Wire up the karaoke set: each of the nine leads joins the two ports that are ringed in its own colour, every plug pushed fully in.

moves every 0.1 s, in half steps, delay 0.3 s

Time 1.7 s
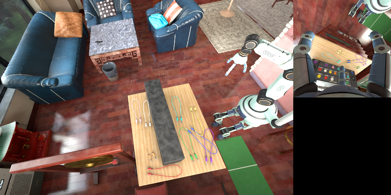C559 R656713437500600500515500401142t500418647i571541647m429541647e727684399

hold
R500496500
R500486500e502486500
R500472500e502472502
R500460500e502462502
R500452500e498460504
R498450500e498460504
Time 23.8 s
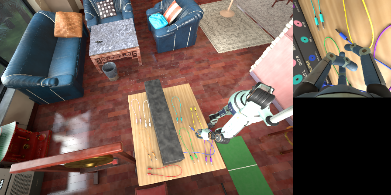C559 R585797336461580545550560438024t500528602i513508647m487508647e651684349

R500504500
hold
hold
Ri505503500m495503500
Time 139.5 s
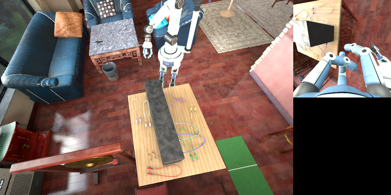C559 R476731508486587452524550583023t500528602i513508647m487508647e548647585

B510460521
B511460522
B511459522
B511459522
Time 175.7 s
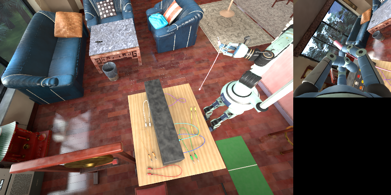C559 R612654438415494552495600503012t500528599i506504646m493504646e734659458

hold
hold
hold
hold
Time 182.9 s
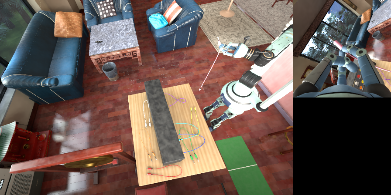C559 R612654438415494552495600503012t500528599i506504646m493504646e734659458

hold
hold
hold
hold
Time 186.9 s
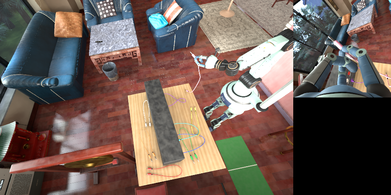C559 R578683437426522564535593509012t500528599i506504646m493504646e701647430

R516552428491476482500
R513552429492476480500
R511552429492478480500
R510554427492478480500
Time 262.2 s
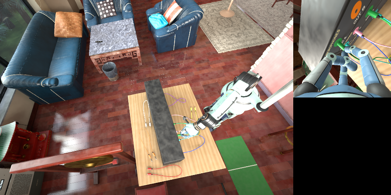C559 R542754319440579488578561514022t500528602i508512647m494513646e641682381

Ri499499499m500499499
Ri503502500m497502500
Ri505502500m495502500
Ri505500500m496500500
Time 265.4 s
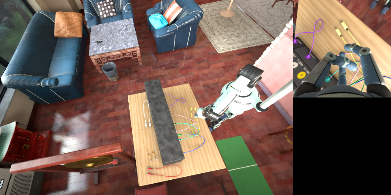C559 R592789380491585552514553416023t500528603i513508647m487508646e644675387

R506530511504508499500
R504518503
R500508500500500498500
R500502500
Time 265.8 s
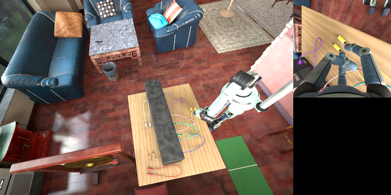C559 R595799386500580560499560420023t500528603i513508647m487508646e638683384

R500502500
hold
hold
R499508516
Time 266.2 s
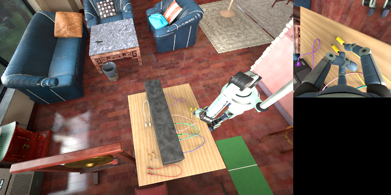C559 R595800386501580560499560420023t500528603i513508647m487508646e637684384

R498518532500502500500
R499524528
R499524514
R501522504
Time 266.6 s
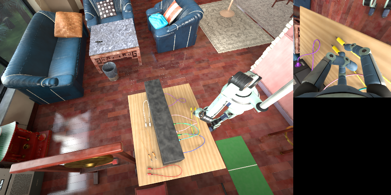C559 R595802389501580560499560420023t500528603i513508647m487508646e636684385

R500518500
R500512500
R500508500
hold
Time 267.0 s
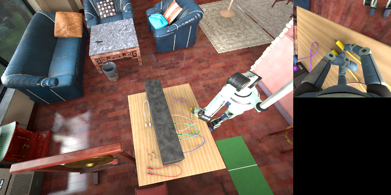C559 R595807391501580560499560420023t500528603i513508647m487508646e634687384

hold
hold
R500500500
hold
R500502500
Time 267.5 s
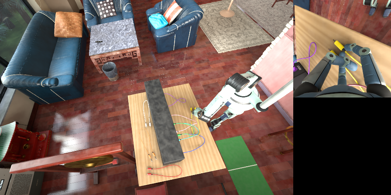C559 R595808391501580560499560420023t500528603i513508647m487508646e634688384

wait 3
Ri490494497m509495497
hold
Ri491495497m509495497
Ri491496496m509495497
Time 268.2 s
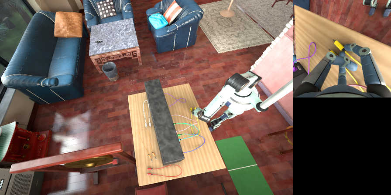C559 R595808391501580560499560420023t500528603i513507647m487508646e634688384

Ri488495493m510496496
Rt500500498i486496492m511496495
Rt500500497i484498491m514497493
Ri483500491m516498491
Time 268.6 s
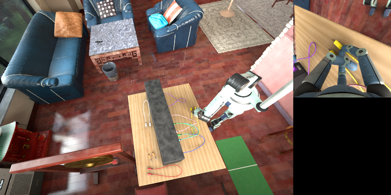C559 R595808391501580560499560420012t500528603i507502645m493502645e634688384

Ri482502491m517500491
hold
hold
R500488500
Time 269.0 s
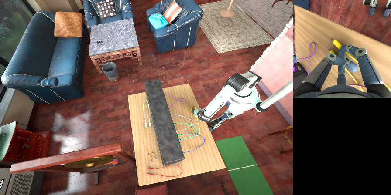C559 R595808391501580560499560420011t500528600i506501645m493501645e634688384

R500476500
R500468500
R500466500
R500472500502502500500
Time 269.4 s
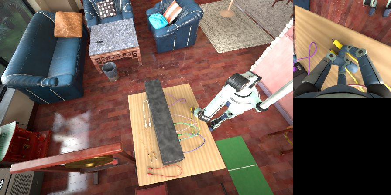C559 R595806391501580560499560420012t500528600i506503645m493503646e635686385

R500484500
R500492500
R500496500
hold
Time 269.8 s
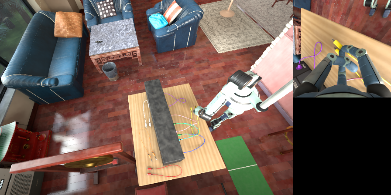C559 R595800391502580560498560420012t500528600i506503645m493503646e637683386

hold
hold
R500494498500496500500
R503486494500492502500
R504480491500486502500
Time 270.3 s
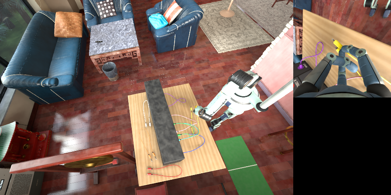C559 R595799391502580560498560420012t500528600i506503645m493503646e637683386

R505474487500482502500
R507466483501480504500
R508458481501476504500
R508450479501470504500
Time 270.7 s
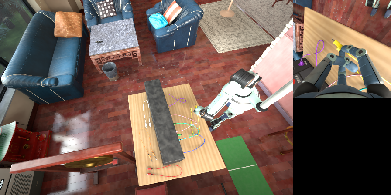C559 R595796389496580560504560420012t500528600i506503645m493503646e641679386

R511444476501466506500
R513436472502464509500
R512432470502460509500
R512428468500458510500
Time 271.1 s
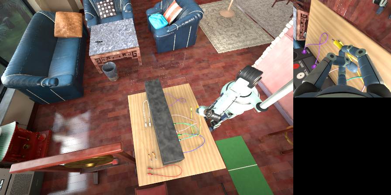C559 R596786385481579558518561423012t500528600i506503645m493503646e650670388

R514428468500460510500
R514430468502460511500
R513430464502460513500
R513430462499460514500
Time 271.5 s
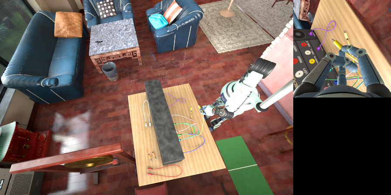C559 R599770378458576550535564432012t500528600i506503645m493503646e664660394

R514432460501460514500
R514432458501460514500
R513432454501460514500
R513432452501462516500
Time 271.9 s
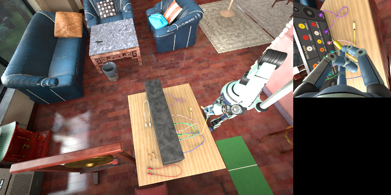C559 R601755370438571534548568445012t500528600i506503645m493503646e675652403

R514434450501462516500
R514434446501462518500
R515434444501464518500
R513434443503464519500
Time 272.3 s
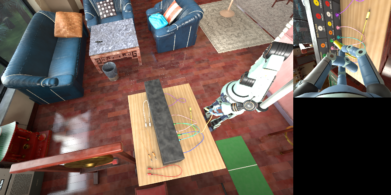C559 R604739359423562514553575461012t500528600i506503645m493503646e683649413

R513434443502466521500
R513436443502468521500
R513434441504468521500
R512434447504470521500
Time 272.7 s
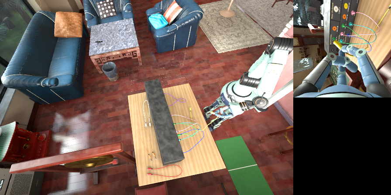C559 R606724346414550492551583478012t500528600i506503646m493503646e687647419

R511434453502474521500
R508434459500478522500
R505434464500480522500
R502434470502482521500
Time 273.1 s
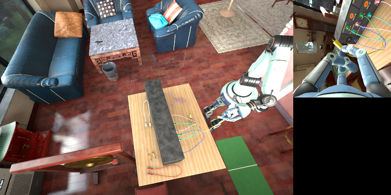C559 R609709333411537473540591491012t500528600i506503646m493503646e689647423

R501430476500484520500
R499432482500488520500
R496432487500490520500
R495430493498492520500
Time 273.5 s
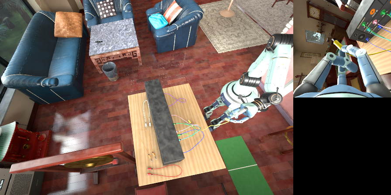C559 R610694325411523461526596497012t500528600i506503646m493503646e690647426

R493430497498494520500
R492436499499494518500
R494444499499496516500
R494450499499498514500
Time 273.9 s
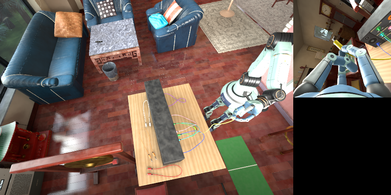C559 R609678323411509455511599498012t500528600i506503646m493503646e691647429

R494458499500498512500
R496464499498498512500
R498470500498498510500
R498478500501498506500
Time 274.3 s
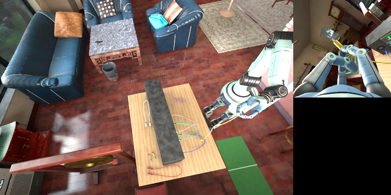C559 R608666322412499453500600498012t500528600i506503646m493503646e692647431

R498486500501500504500
R498492500
hold
hold
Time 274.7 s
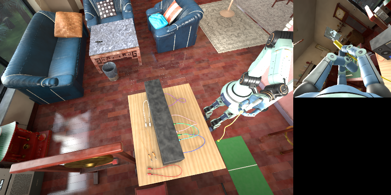C559 R607660322413494451494600498012t500528600i506503646m493503646e692647431

hold
hold
hold
hold
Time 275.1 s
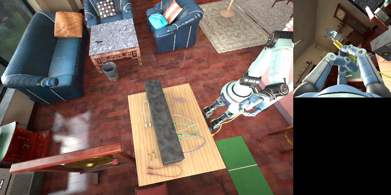C559 R607659322413493452493600498012t500528600i506503646m493503646e692647431

hold
hold
hold
hold
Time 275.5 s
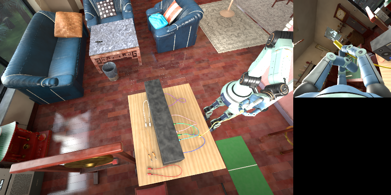C559 R607659322413493452493600498012t500528600i506503646m493503646e692647431

hold
hold
hold
hold
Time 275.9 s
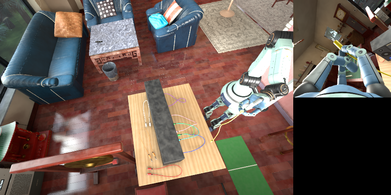C559 R607659322413493452493600498012t500528600i506503646m493503646e692647431

hold
hold
hold
hold
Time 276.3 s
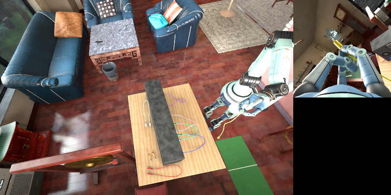C559 R607659322413493452493600498012t500528600i506503646m493503646e692647431

hold
hold
hold
hold
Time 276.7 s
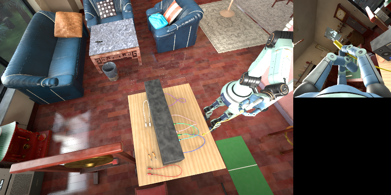C559 R607659322413493452493600498012t500528600i506503646m493503646e692647431

hold
hold
hold
hold
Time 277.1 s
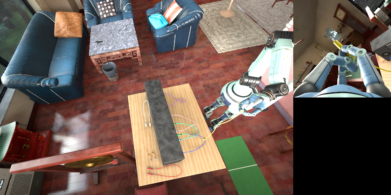C559 R607659322413493452493600498012t500528600i506503646m493503646e692647431

hold
hold
hold
hold
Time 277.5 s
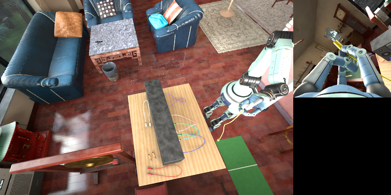C559 R607659322413493452493600498012t500528600i506503646m493503646e692647431

hold
hold
hold
hold
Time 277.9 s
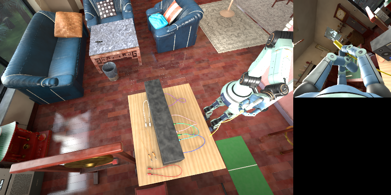C559 R607659322413493452493600498012t500528600i506503646m493503646e692647431

hold
hold
hold
hold
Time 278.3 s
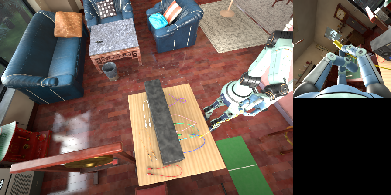C559 R607659322413493452493600498012t500528600i506503646m493503646e692647431

hold
hold
hold
hold
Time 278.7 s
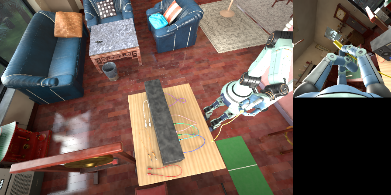C559 R607659322413493452493600498012t500528600i506503646m493503646e692647431

hold
hold
hold
hold
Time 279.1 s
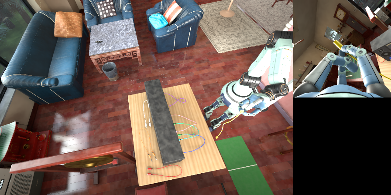C559 R607659322413493452493600498012t500528600i506503646m493503646e692647431

hold
hold
hold
hold
